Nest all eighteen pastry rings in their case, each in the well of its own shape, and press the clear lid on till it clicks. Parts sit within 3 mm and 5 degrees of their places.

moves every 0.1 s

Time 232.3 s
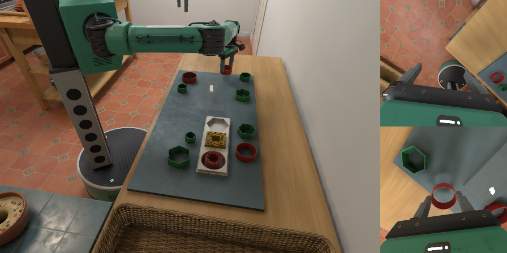C541 R550645537500600501430501429065e518573451 L489594638500600500538500407110e402554670

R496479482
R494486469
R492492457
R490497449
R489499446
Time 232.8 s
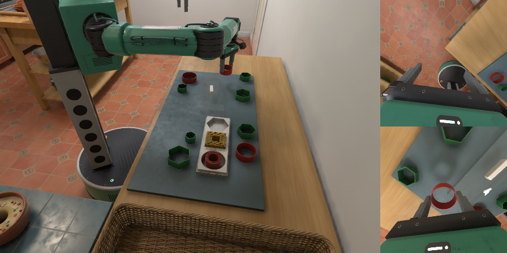C541 R547638519501600501430501429065e514570432 L489594638500600500538500407110e402554670

R488500446e482500453
R489499446e480499456
R489499445499500501500e477501456
R489499445e475503458
R489500445e472503459
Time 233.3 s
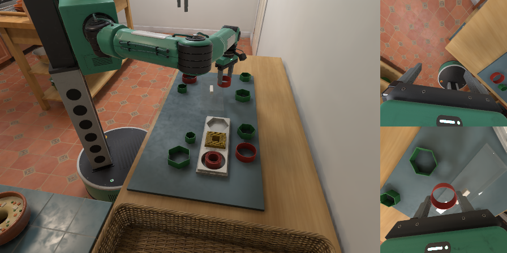C541 R541638489500600501430501429065e501570406 L489594638500600500538500407110e402554670

R489500446
R488499446
R489498446
R489499445
R488500446
